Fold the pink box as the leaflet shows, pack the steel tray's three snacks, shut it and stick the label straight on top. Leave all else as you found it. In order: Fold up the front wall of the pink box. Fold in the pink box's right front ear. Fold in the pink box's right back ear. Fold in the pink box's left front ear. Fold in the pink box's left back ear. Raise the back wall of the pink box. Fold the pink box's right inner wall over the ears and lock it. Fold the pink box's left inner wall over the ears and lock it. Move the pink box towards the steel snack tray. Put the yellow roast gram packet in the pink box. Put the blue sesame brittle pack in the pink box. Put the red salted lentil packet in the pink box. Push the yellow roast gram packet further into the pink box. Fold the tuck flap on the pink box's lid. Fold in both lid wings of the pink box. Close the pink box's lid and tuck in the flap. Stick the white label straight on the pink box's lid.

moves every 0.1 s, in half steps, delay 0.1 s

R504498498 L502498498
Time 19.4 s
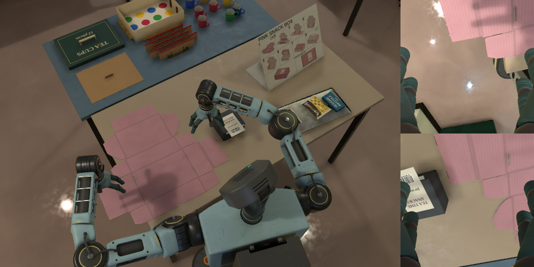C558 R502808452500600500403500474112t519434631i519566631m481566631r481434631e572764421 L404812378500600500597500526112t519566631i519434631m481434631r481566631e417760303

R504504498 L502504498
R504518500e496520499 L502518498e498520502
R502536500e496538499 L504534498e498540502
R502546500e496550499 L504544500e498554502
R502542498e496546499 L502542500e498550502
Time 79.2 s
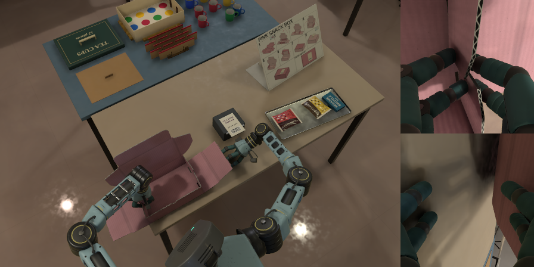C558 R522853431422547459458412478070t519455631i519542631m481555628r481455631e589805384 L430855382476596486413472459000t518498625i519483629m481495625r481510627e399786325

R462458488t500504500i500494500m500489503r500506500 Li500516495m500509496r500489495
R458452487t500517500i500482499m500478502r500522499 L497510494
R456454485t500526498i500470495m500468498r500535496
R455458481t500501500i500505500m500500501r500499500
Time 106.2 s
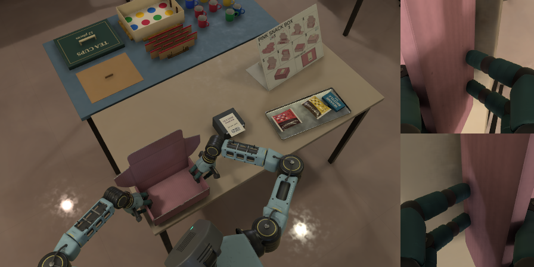C558 R494854412470593481420465452005t519496625i519518629m481518629r481497626e580795391 L435852378531593519420536453006t518506626i519484628m481485628r481506626e382786301

R502470500e502468500 L498474496e500476502
R502452500e502454500 L498458498e500460502
R502436498e502450500 L498442496e500452502
R504436498e502452498 L500442496e500452502
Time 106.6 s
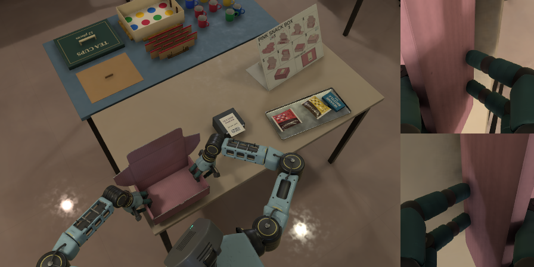C558 R494850412470593482420464452005t519496625i519517629m481518629r481497627e580791391 L435849378531593519420536453006t518506626i519484628m481485628r481506626e382782300

R504438498e502450498 L500442496e500448502
R502440498e502448500 L498446496e500446504
R502444498e502452500 L498450496e500450502
R502452498r500519488e500458500 L498458496e500458502
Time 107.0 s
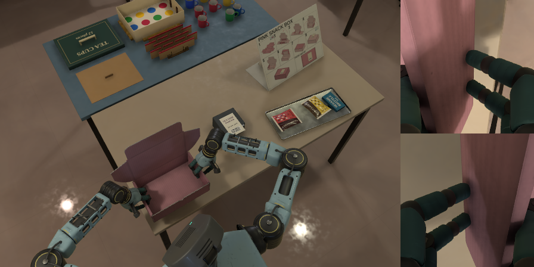C558 R494840412470593482420464452005t519496625i519517629m481518629r481497627e580782391 L435838377531593519420536453006t518506626i519484628m481485628r481506626e382773300

R502452498t500501500e502460500 L498458496e500458504
R502456500m500486494e500460500 L500460498e500460504
R502454500e502458500 L500458498e500458504
R504456498i500488494e502462498 L500462496e500462502
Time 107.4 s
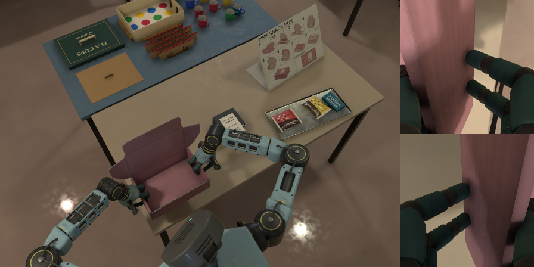C558 R494832412470593482420464452005t519496625i519517629m481518629r481497627e580774391 L435831378531593519420536453006t518506626i519484628m481485628r481506626e382765300

R502456498e502458498 L498462496e500458502
R502464498e502462498 L498470496e502462502
hold
Rt500500501r500519489
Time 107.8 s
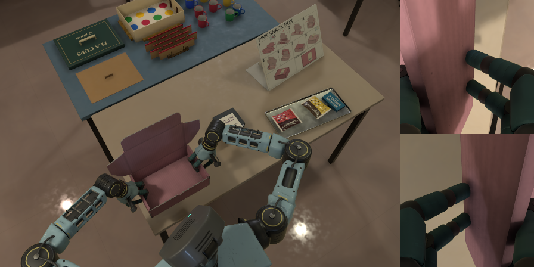C558 R494825412470593481420464452005t519496625i519517628m481518629r481497627e580767391 L435824378531593519420536453006t518506626i519484628m481485628r481506626e382758300

hold
hold
hold
hold
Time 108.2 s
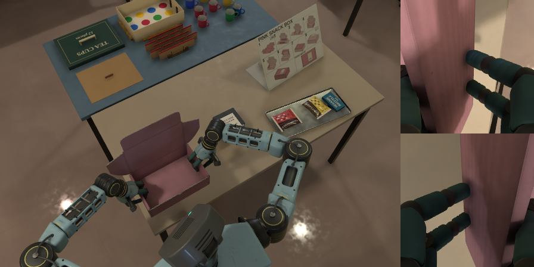C558 R494825412469593481420464452005t519496626i519517628m481518629r481497627e580765391 L435823378531593519420536453006t518506626i519484628m481485628r481506626e382757301

B500495503
B499487508
B499477515
B499468520
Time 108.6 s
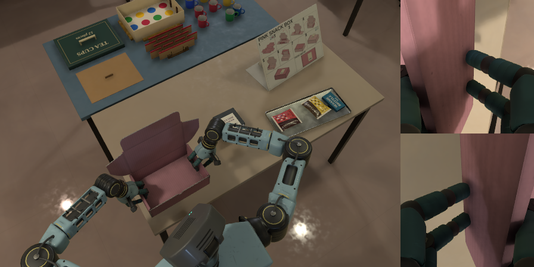C558 R494824413470594481420465451005t519496626i519517628m481518629r481497627e581765392 L435824378531593519421537452006t518506626i519484628m481485628r481506626e384757300

B499460525
Rr500518489 B499452530
B499446534
B499441538
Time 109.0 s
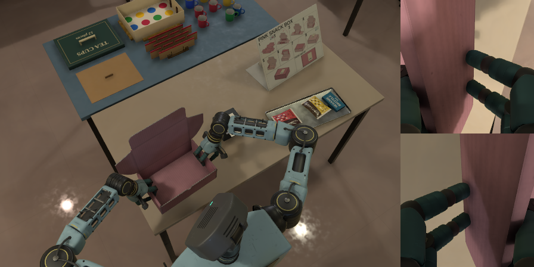C558 R500824419471593479424464445005t519496626i519517628m481518629r481497627e588765404 L445823380529593522424536446006t518506626i519484628m481485628r481506626e398757299

L502500498 B499437540
B499433543
B499431544
Rr500518490 B499431544
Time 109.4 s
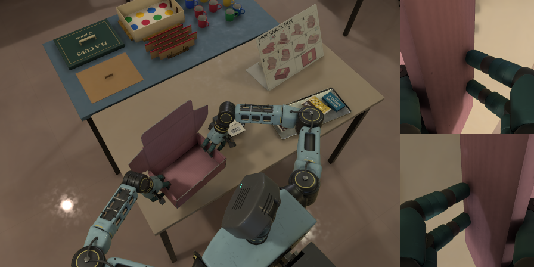C558 R508824430474593475431464437005t519496626i519517628m481518629r481497627e596765425 L458823384527593525431536437006t518506626i519484628m481485628r481506626e420757298

B499431543
B499433542
R502496498497500506500 B499437540
B499442537
